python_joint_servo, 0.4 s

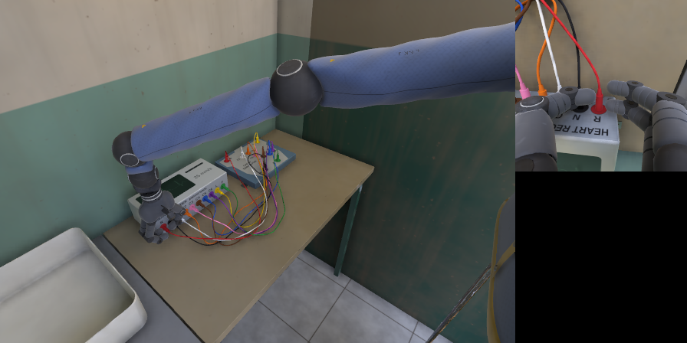R joints 78 -11 -111 31 -71 4 53, 947 116 44, 5 -9 -100, 12 99 -8, 14, tips 0 -19 158, 15 17 160, -15 18 160. Torso joints 929. Base. Camera 309 452 778, 48 -64 -60, -81 -59 -2
arm.servo_j([1.355, -0.191, -1.941, 0.545, -1.244, 0.063, 0.921])
arm.gripper.move(0.014)
arm.move_thumb(0.000, -0.019, 0.158)
arm.move_index(0.015, 0.017, 0.160)
arm.move_middle(-0.015, 0.018, 0.160)
torso.move(0.929)
base.move(0.000, 0.000, 0.000)

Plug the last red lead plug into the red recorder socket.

arm.servo_j([1.426, -0.125, -1.892, 0.711, -1.297, 0.034, 0.997])
arm.gripper.move(0.028)
arm.move_thumb(0.000, -0.026, 0.159)
arm.move_index(0.015, 0.023, 0.160)
arm.move_middle(-0.015, 0.023, 0.160)
